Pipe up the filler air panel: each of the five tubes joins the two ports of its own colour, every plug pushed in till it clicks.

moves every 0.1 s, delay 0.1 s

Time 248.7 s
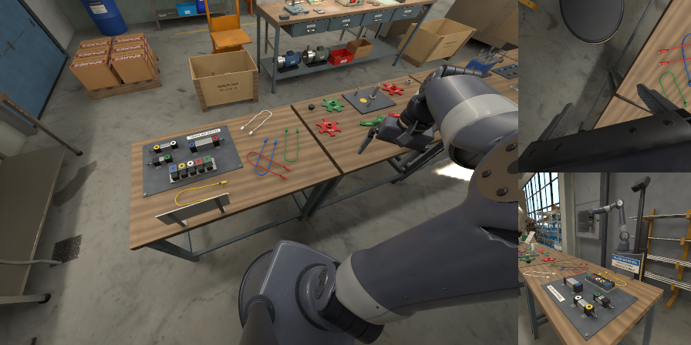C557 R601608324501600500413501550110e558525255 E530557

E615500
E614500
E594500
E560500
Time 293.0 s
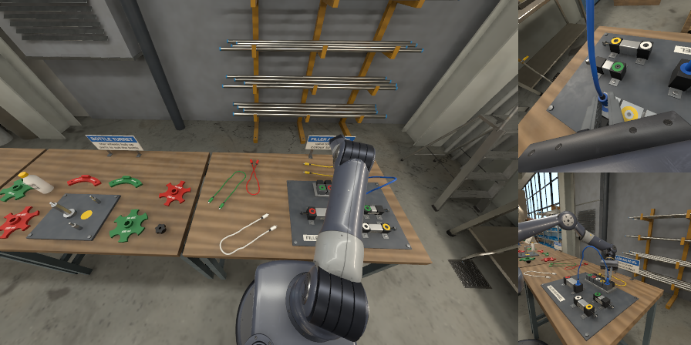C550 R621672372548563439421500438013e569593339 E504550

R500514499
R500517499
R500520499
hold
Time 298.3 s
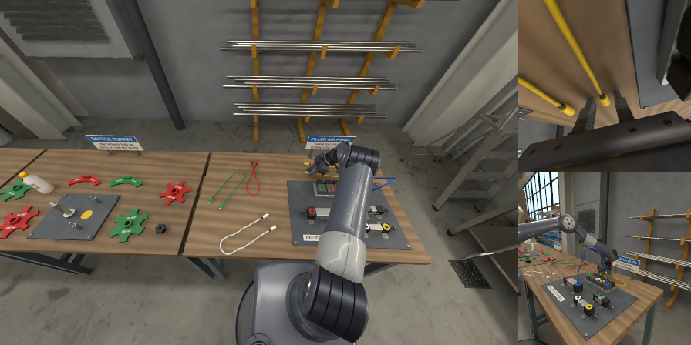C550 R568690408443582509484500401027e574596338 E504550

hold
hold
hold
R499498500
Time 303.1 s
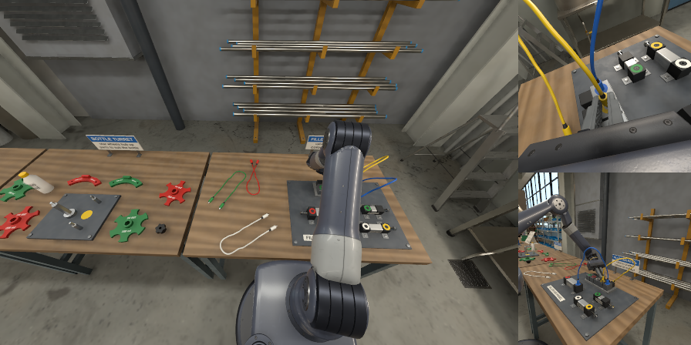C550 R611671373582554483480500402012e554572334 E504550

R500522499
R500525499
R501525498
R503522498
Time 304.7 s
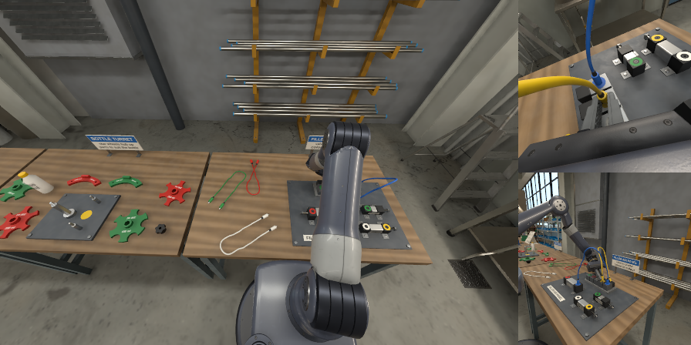C550 R609675373580558484480500402013e554572334 E504550

R505490498
R504484500
R500482504500501499500
R494484511
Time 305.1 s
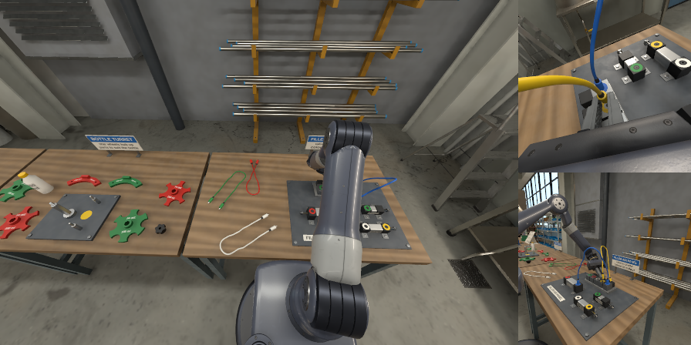C550 R610670374581556483479500402013e553570333 E504550

R492488514
R491493515
R493496512
R495497508
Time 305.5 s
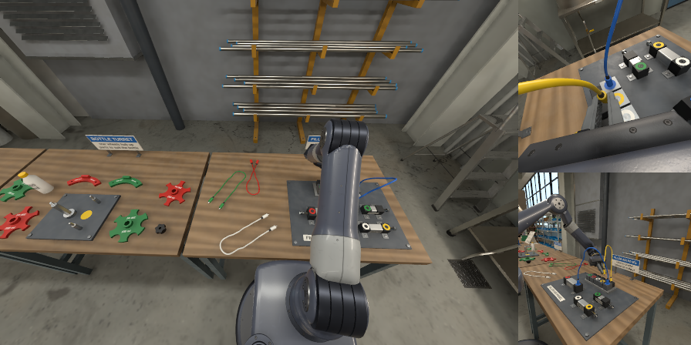C550 R606666380581556483479500402013e551571334 E504550

R498498503501500501500
R499499500
hold
hold
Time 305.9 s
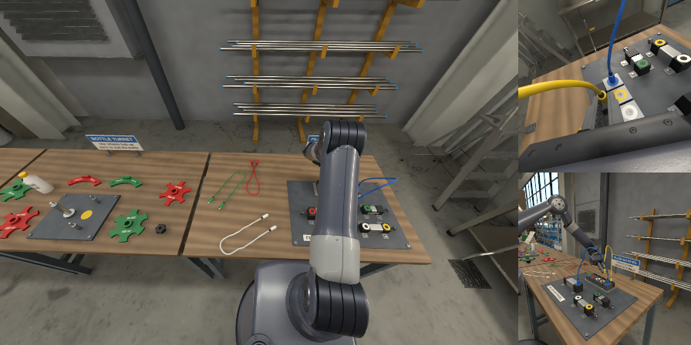C550 R605666381580557483479500402013e550571334 E504550

hold
hold
R503501495500500503500
R505504490501500506500
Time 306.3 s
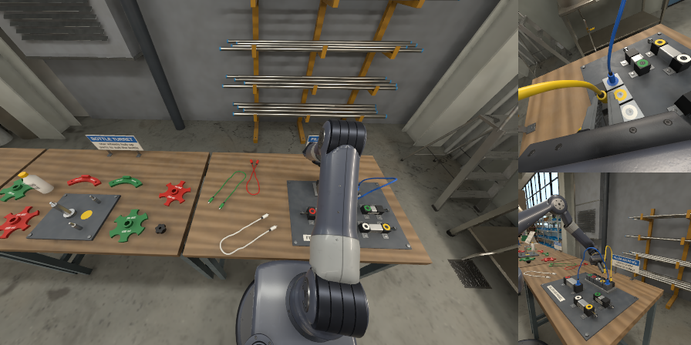C550 R606666380579558483479500402013e551570333 E504550

R507506485503500509500
R508508484503500510500
R508509485502500508500
R506510489501500505500
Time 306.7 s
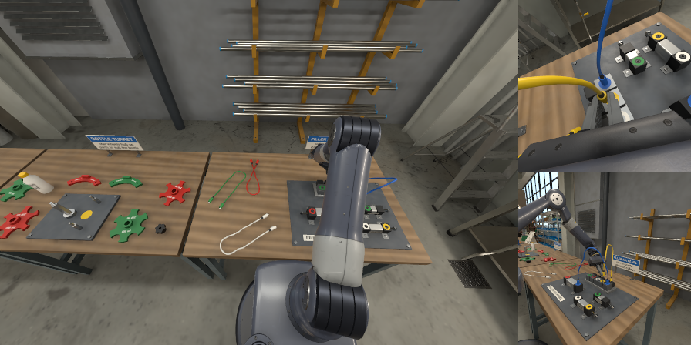C550 R609669375572568485479500402013e555566330 E504550

R503508493
R501506497
R500506498
R500505499
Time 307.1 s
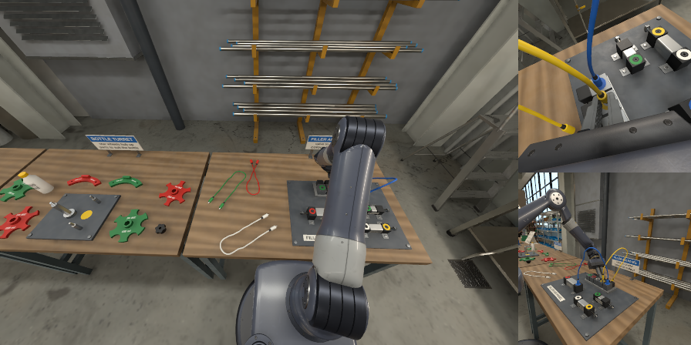C550 R610673373570570485479500402013e557567330 E504550

R500504500
R500504500
hold
R500504499
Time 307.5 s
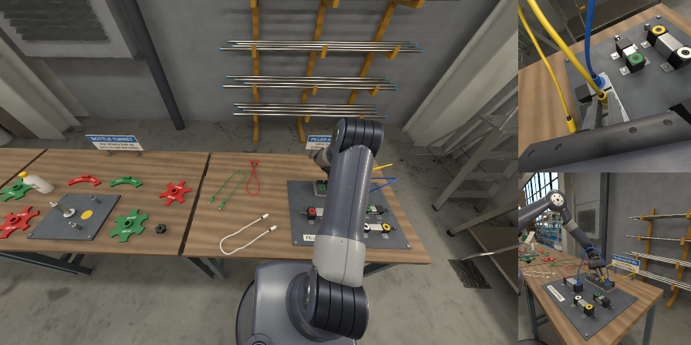C550 R610674373570569485479500402013e557568331 E504550

hold
hold
hold
hold
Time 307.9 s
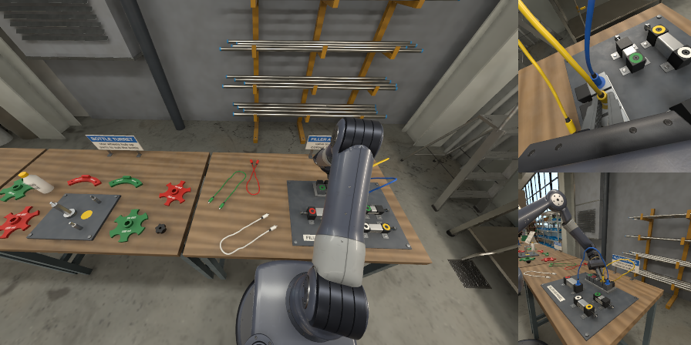C550 R610674373571569485479500402013e557567331 E504550

hold
hold
hold
hold
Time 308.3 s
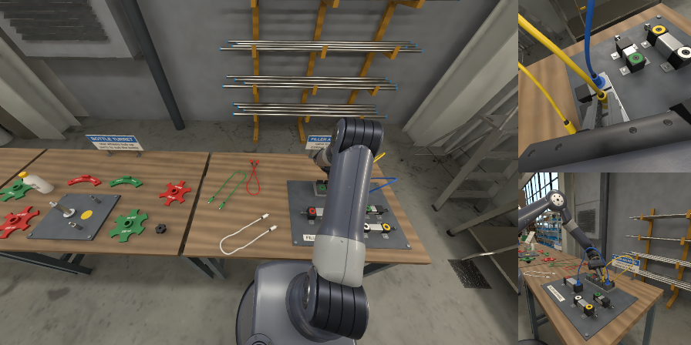C550 R610674373571569485479500402013e557567331 E504550

hold
hold
hold
hold
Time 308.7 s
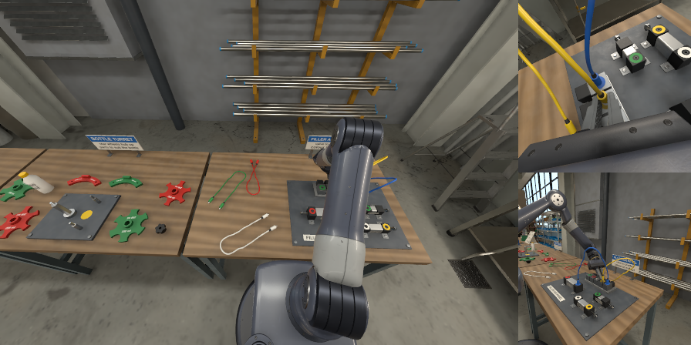C550 R610674373571569485479500402013e557567331 E504550

hold
R500501499
R500498499
R499497499
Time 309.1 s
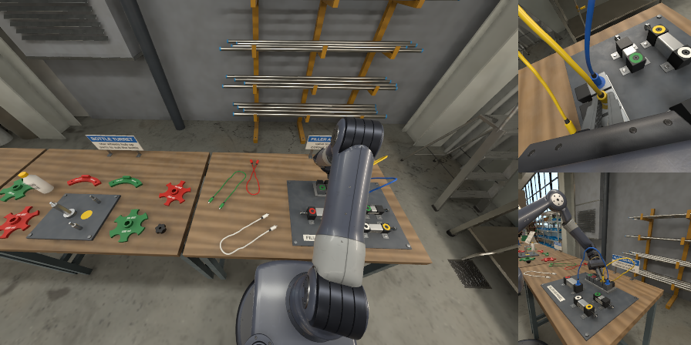C550 R610674373570570485479500402013e557567330 E504550

hold
R499500500
R500503500
R500504499
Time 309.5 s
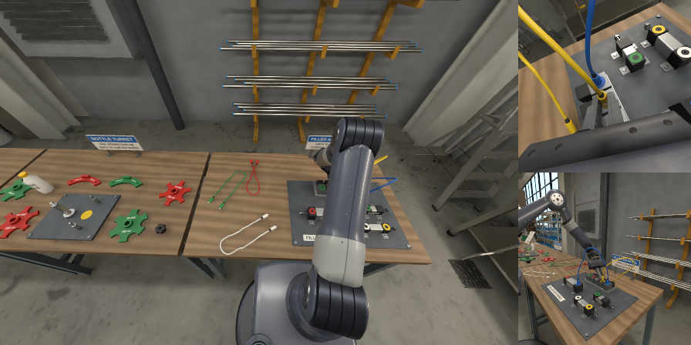C550 R610674373570570485479500402013e557567331 E504550

R500504499
R500504499
hold
hold
R500505499501500503500
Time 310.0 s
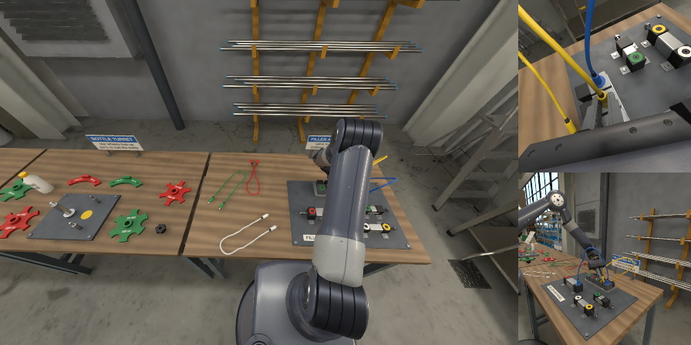C550 R610674373570569485479500402013e557568331 E504550

R500507499501500505500
R500509499
R500510499
hold
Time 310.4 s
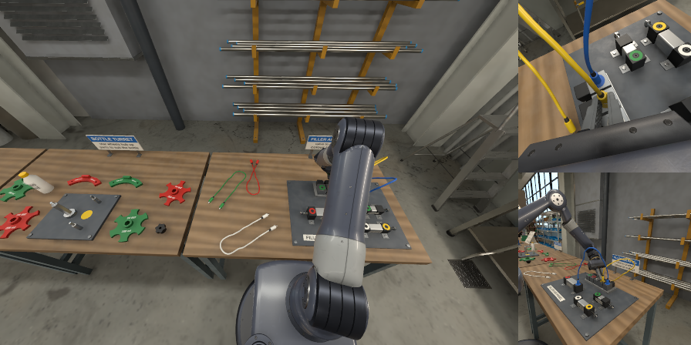C550 R610675373569571486479500402013e557567331 E504550

R501509499
hold
hold
R500504499
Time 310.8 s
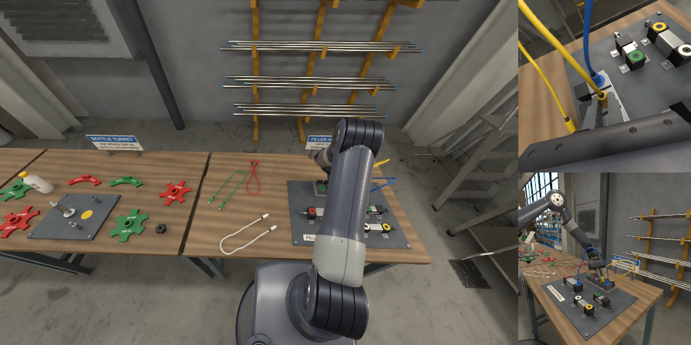C550 R610675373569571486479500402013e558567331 E504550

R500501499
R500500499
hold
hold
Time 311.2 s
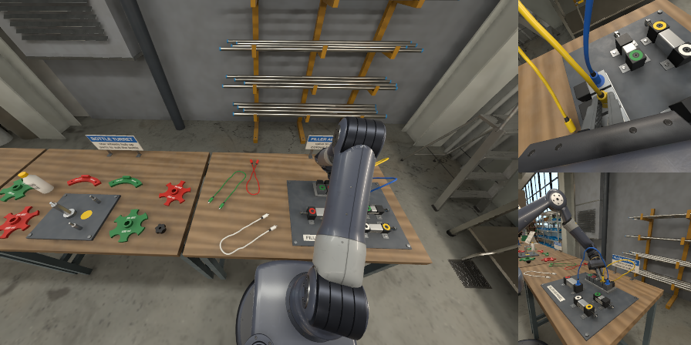C550 R609675373568572486479500402013e558567330 E504550

hold
hold
R500500499500500501510
R500500499500500500509
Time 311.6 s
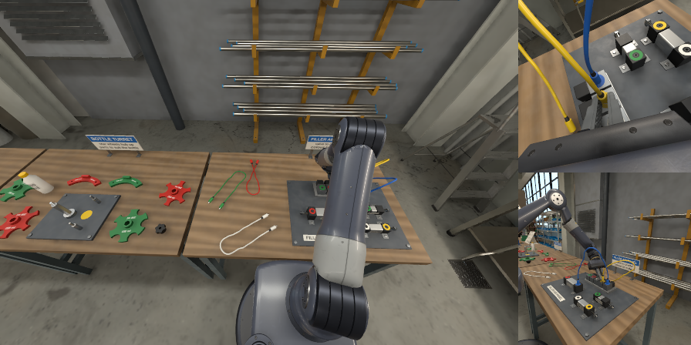C550 R609675373567573486479500402015e558567330 E504550

hold
R500499499
R502498499
R505495498
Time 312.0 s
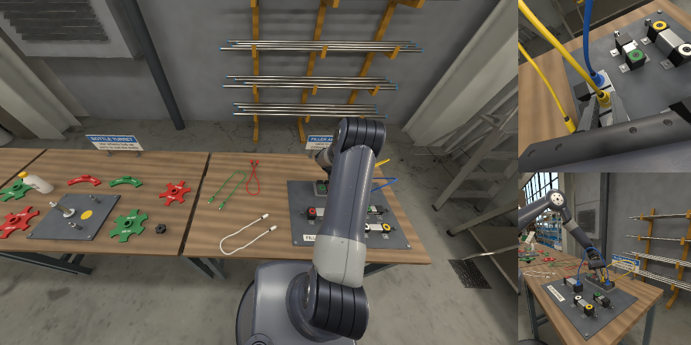C550 R610675373568572486479500402022e558567330 E504550

R506494498
hold
hold
hold
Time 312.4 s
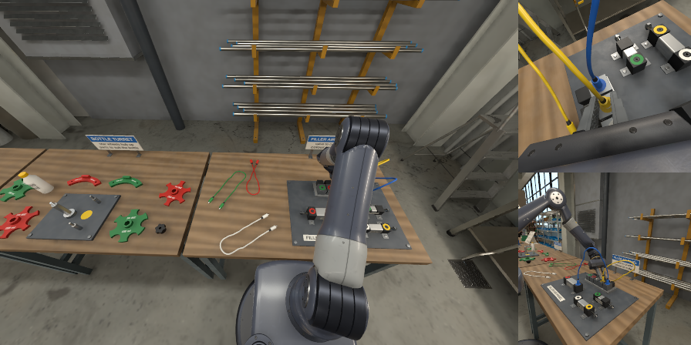C550 R611673372567572486479500402022e558566329 E504550

R500499499500500500478
hold
hold
hold
R500502499
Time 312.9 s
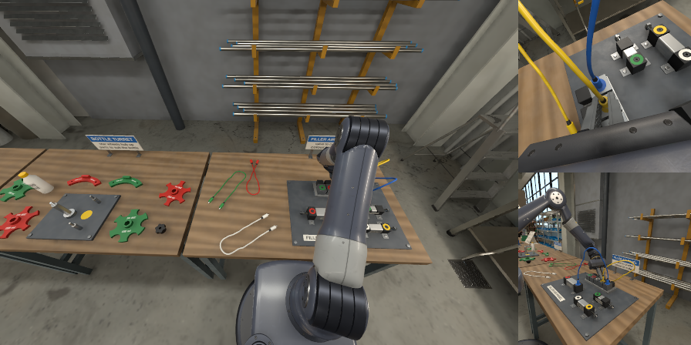C550 R611673372567572486479500402013e558566329 E504550

R500507499
R500512499
R500516499
R500519499
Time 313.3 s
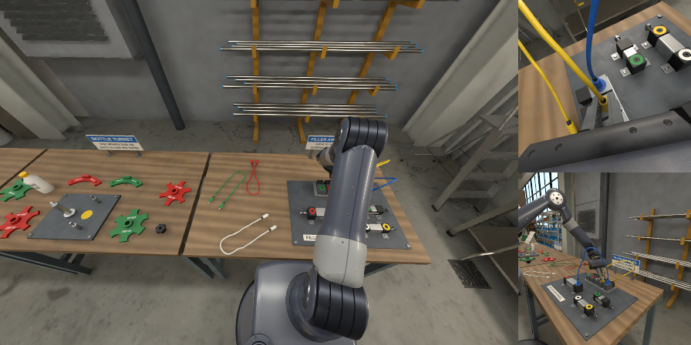C550 R611674373569571485479500402013e558567331 E504550

R501521499
R501519499
R501518499
R501516499
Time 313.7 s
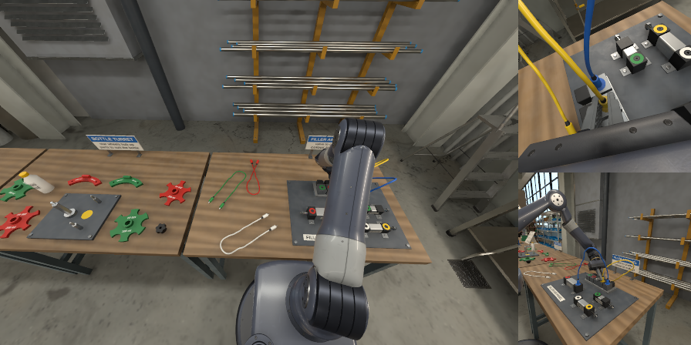C550 R612675373569571485479501402013e559568332 E504550

R500511499
R500506499
R500502499
R500500499
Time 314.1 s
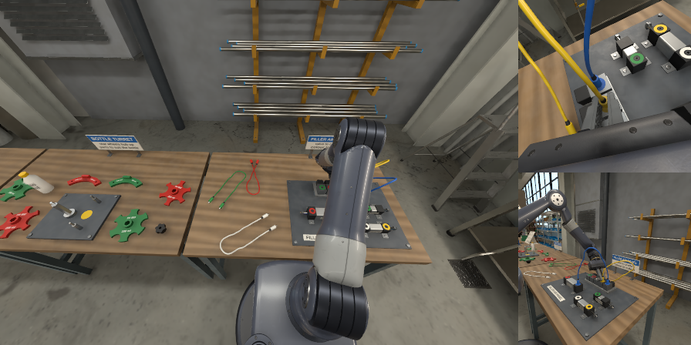C550 R611675373569571486479501402012e558567330 E504550

R500500499500500502500
hold
hold
hold
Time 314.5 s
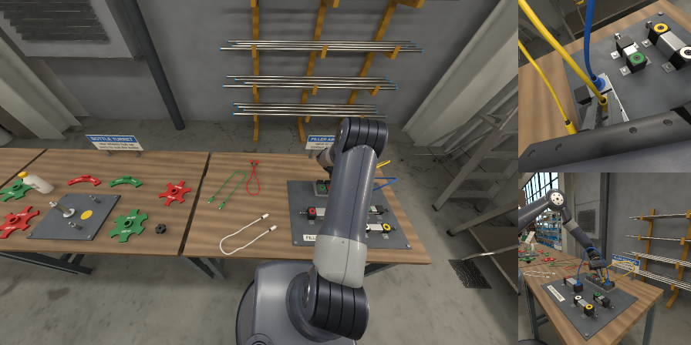C550 R611675372568572486479500402012e559567330 E504550

R500500500500500501513
hold
hold
hold
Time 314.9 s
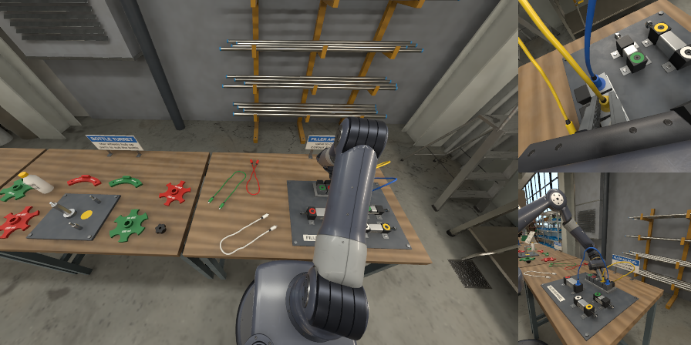C550 R611675372567573486479500402025e559567330 E504550

R498497499
R494490500
R488481502501500501500
R481470503502502504500
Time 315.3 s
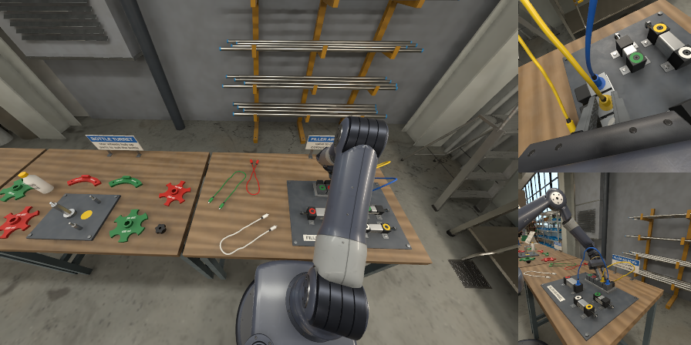C550 R609672373567573486479500402025e557564328 E504550

R478461506503503509500
R479455511505504516500
R485459521506503522500
R495473536506500526500
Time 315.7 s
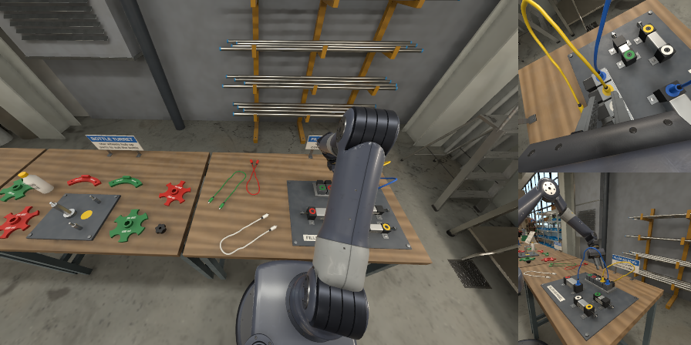C550 R600655377552584488475502403025e555553319 E504550

R505493545505497528500
R511517542504495529500
R512535531505493527500
R510543516505493524500
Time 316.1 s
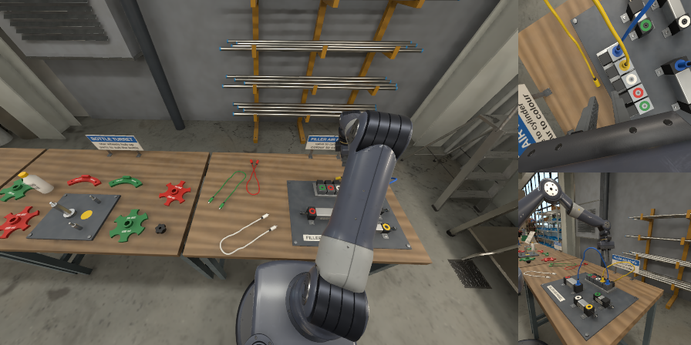C550 R602655395514599495480498402025e568566326 E504550

R506540504505494518500
R503531499503497510500
R501519498501499504500
R500508499
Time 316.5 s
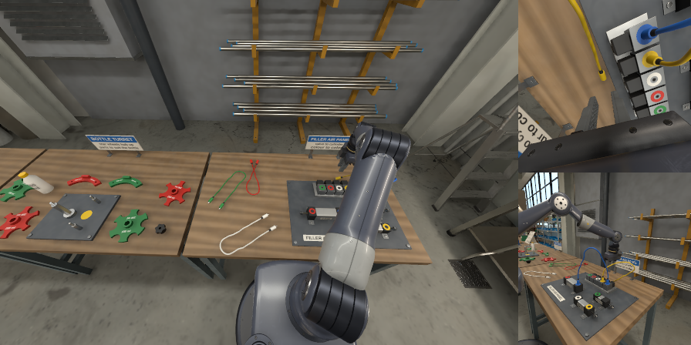C550 R604670397492600501487499401025e575576329 E504550

hold
hold
R501506498501501499507
R503512498501502498500
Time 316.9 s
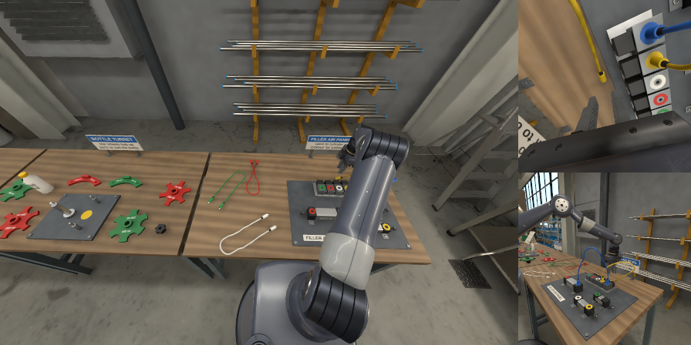C550 R604673397492600501487500401030e576576329 E504550

R505519497500503498500
R506522498500503498500
R506523498500502498500
R505519498
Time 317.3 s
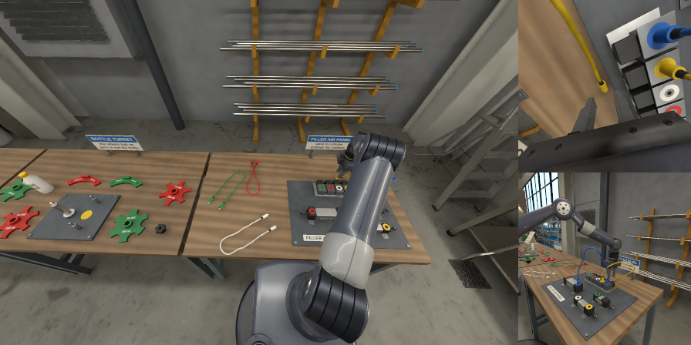C550 R607682397495600501483500401032e577581331 E504550

R504516498
R504513498
R503510498
R502505499
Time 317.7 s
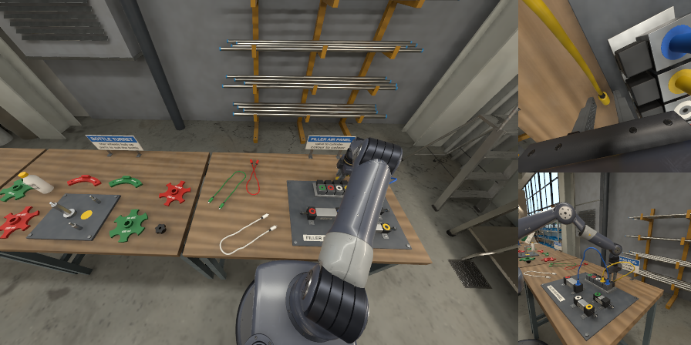C550 R609688396495600501483500401032e579585332 E504550

hold
hold
hold
R500500499500500500468
hold
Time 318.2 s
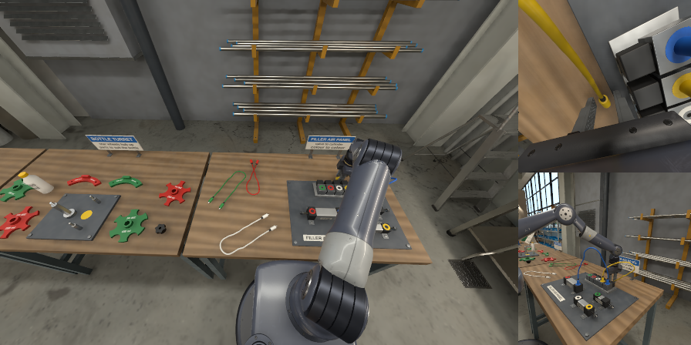C550 R609689396495600501483501401026e579586332 E504550

hold
hold
hold
hold
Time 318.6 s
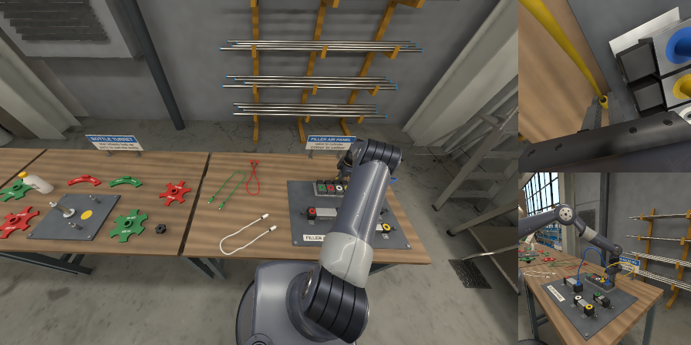C550 R609689396495600501483501401013e579586332 E504550

R499494499
R500486499
R503476498500505501500
R508467496498512502500
R514462493496520504500
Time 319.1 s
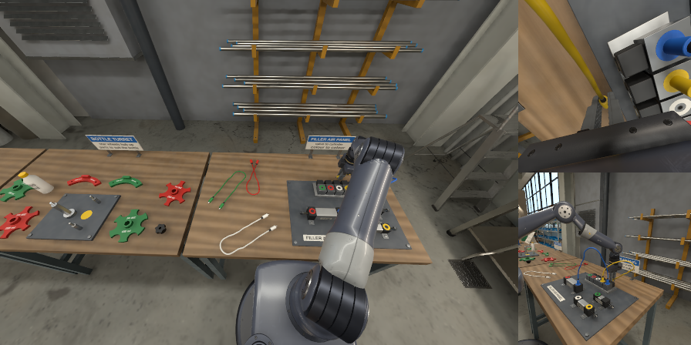C550 R610682396494600501478500403013e579581330 E504550

R521463490495527506500
R525467487495531507500
R525471485494532506500
R525474483494532506500
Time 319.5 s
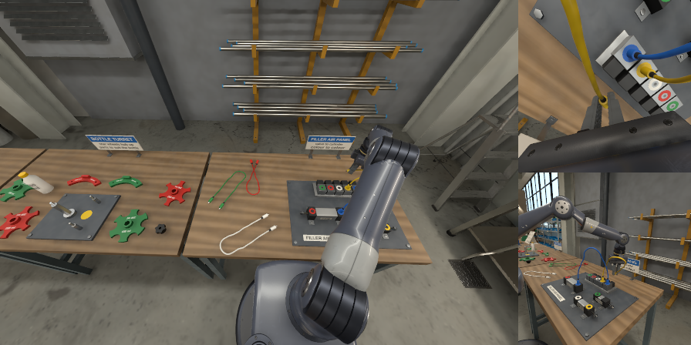C550 R619667391485599499440490420013e586580325 E504550

R524476482494531506500
R524478480493531507500
R522482478492531507500
R521485476492531507500
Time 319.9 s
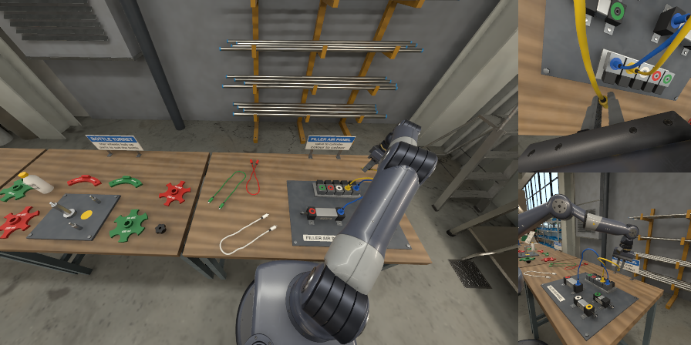C550 R630657383475597498412476458013e593582320 E504550

R520485475492531507500
R519487473491531507500
R517490471490530507500
R515492469490530508500
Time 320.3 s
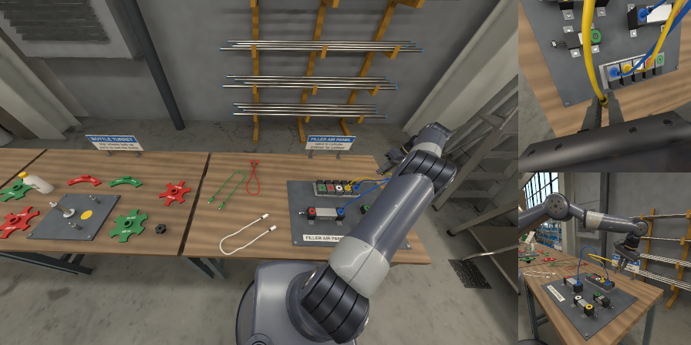C550 R639651372464593500407464507013e601582313 E504550

R513494468489530508500
R510497467489529509500
R507500466488529509500
R505502466488528510500
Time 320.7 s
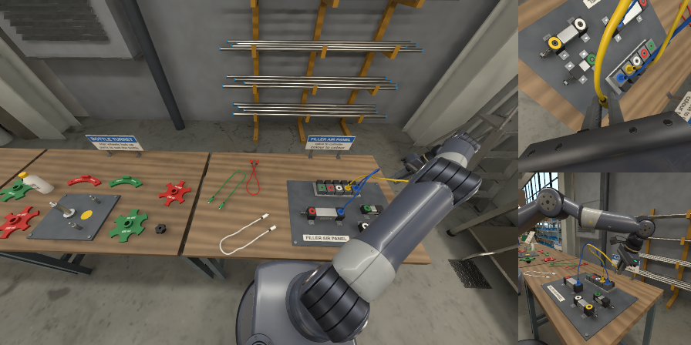C550 R644650358453588504425458552013e606580305 E504550

R502504465488528511500
R500507465487528511500
R498508464486528511500
R495511464486527512500
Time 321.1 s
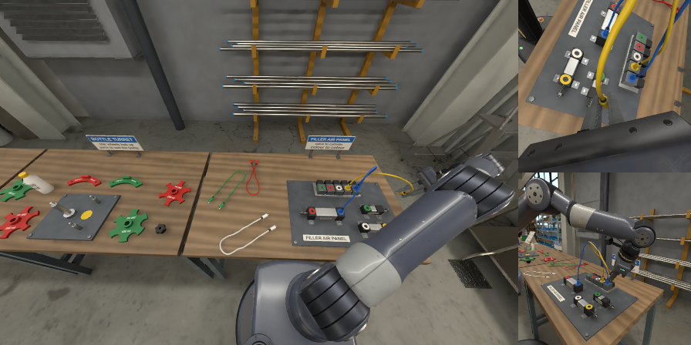C550 R645652343443581510463463585013e611577296 E504550

R494513465487526512500
R493515464486526513500
R491517464486526514500
R491520466487524513500
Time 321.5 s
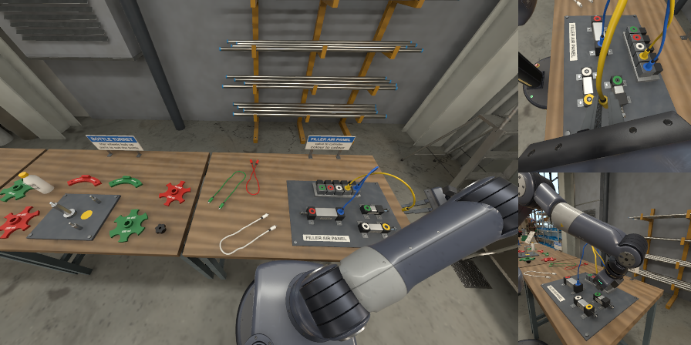C550 R643659328433572520507480598013e614576286 E504550

R491522470488521512500
R493522477490516510500
R495519486495509505500
R497512494
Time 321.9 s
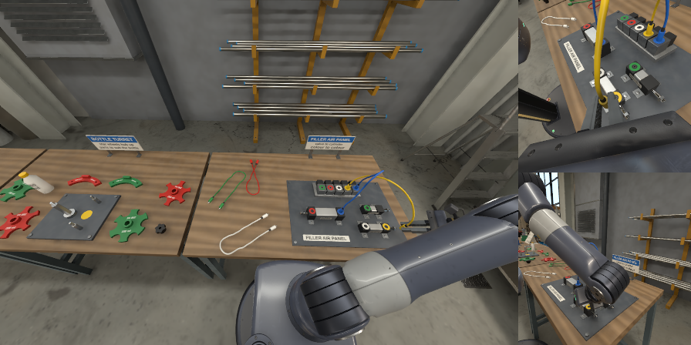C550 R640669316429564529536499593013e618579280 E504550

R499505498500500500500
hold
R499499500
hold
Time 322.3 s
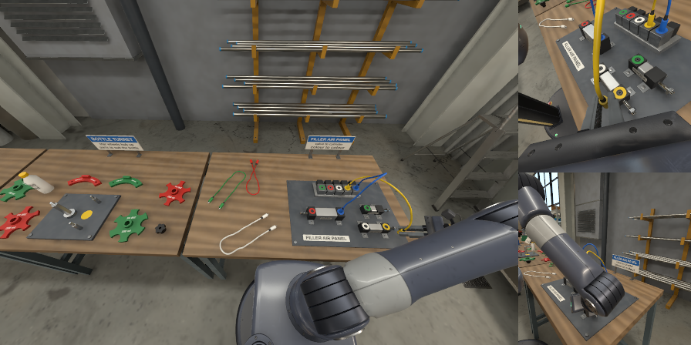C550 R639671315429564529537499593013e619580280 E504550

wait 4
R496500505
R494502511499500499500
R492503516
R491504518
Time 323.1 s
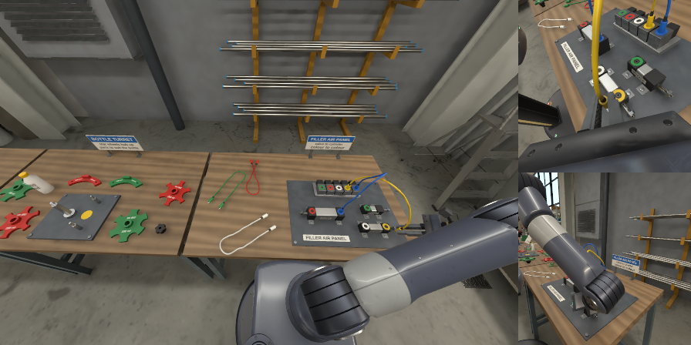C550 R638672318429565528537500593013e618580282 E504550

R493506516
R495507511499501500500
R497507506
R498506502
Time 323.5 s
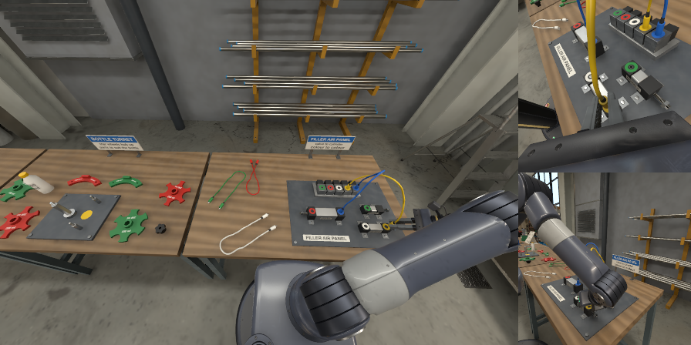C550 R635674325430565528537501593013e617581286 E504550

R499507500
R499508499
R499510499
R499513499
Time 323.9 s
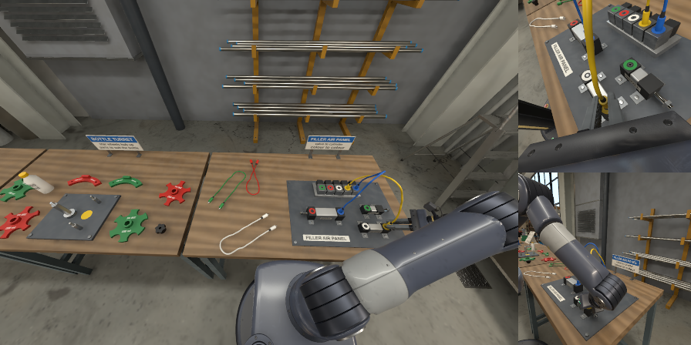C550 R635677325429565528538500593013e618584286 E504550

R498516500500500499500
R498519500
R498519500
R498515500
